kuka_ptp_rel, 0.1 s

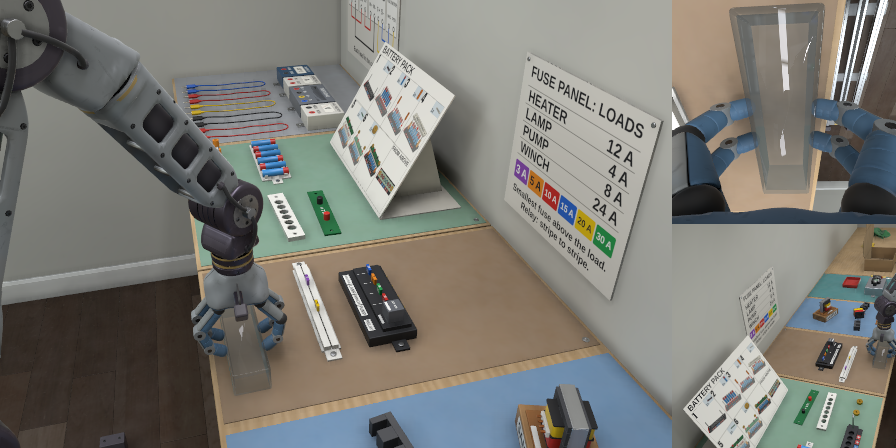R joints 24 18 128 0 34 -143, 682 -168 23, 0 0 -100, -49 87 -1, 51, tips 18 -35 138, 18 32 133, -18 33 133, -18 -34 133. Torso joints 342. Base. Camera 13 -491 681, 83 21 -52, 24 -97 -1

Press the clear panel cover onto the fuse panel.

PTP_REL {A1 0.72, A2 0.34, A3 -2.26, A4 0.01, A5 1.91, A6 -0.73}
GRIP(36.3)
